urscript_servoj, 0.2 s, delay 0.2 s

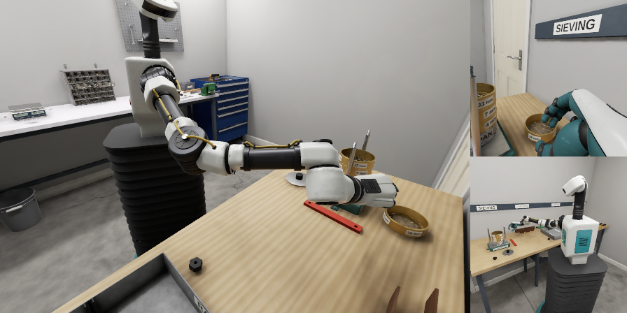R joints 22 67 62 109 -39 -16, 542 -639 142, 56 39 -73, 81 -41 41, 27, tips 15 25 124, 24 68 126, 6 68 125, -10 40 66, -21 39 59. Torso joints 311. Base. Camera 63 -975 484, 25 86 -45, 96 -28 0
servoj([0.3863, 1.1622, 1.0838, 1.8946, -0.6722, -0.2767])
rq_move(182)
set_thumb([0.015, 0.025, 0.124])
set_index([0.024, 0.068, 0.126])
set_middle([0.006, 0.068, 0.125])
set_ring([-0.010, 0.040, 0.066])
set_little([-0.021, 0.039, 0.059])
set_torso([0.311])
set_base([0.000, 0.000, 0.0000])

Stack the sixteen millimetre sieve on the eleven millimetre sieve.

servoj([0.3834, 1.1652, 1.0840, 1.8992, -0.6716, -0.2788])
rq_move(181)
set_base([0.083, 0.001, -0.0005])
